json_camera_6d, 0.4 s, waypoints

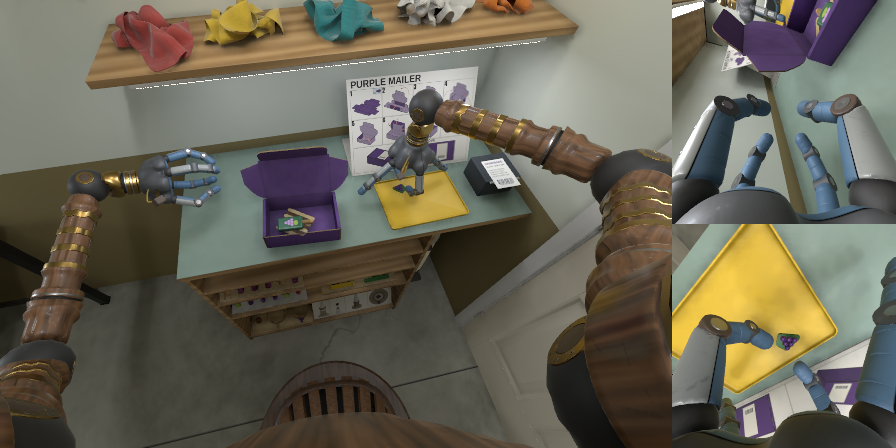R 216 -134 962, -1 53 85, -34 -80 49, 46, tips 0 -33 163, 146 0 158, 0 33 163, -145 0 158. L -361 -141 867, 86 -18 49, 24 97 -7, 58, tips 0 39 179, 39 0 179, 0 -38 179, -39 0 179. Base. Head -7 57. Camera 1643, 0 -54 -84
{"right": {"position": [0.216, -0.134, 0.962], "rotation": [-0.941, 0.286, -0.182, -0.339, -0.802, 0.492], "gripper": 0.046, "thumb": [0.000, -0.033, 0.163], "index": [0.146, 0.000, 0.158], "middle": [0.000, 0.033, 0.163], "ring": [-0.145, 0.000, 0.158]}, "left": {"position": [-0.361, -0.141, 0.867], "rotation": [0.459, -0.177, -0.870, 0.239, 0.968, -0.071], "gripper": 0.058, "thumb": [0.000, 0.039, 0.179], "index": [0.039, 0.000, 0.179], "middle": [0.000, -0.038, 0.179], "ring": [-0.039, 0.000, 0.179]}, "base": [0.000, 0.000, 0.000], "head": [-0.128, 0.998]}

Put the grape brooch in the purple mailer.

{"right": {"position": [0.217, -0.110, 0.990], "rotation": [-0.922, 0.326, -0.207, -0.386, -0.779, 0.494], "gripper": 0.047, "thumb": [0.000, -0.033, 0.162], "index": [0.146, 0.000, 0.157], "middle": [0.000, 0.034, 0.163], "ring": [-0.147, 0.000, 0.157]}, "left": {"position": [-0.361, -0.141, 0.868], "rotation": [0.459, -0.177, -0.870, 0.240, 0.968, -0.071], "gripper": 0.058, "thumb": [0.000, 0.039, 0.179], "index": [0.039, 0.000, 0.179], "middle": [0.000, -0.039, 0.179], "ring": [-0.038, 0.000, 0.179]}, "base": [0.000, 0.000, 0.000], "head": [-0.127, 0.998]}
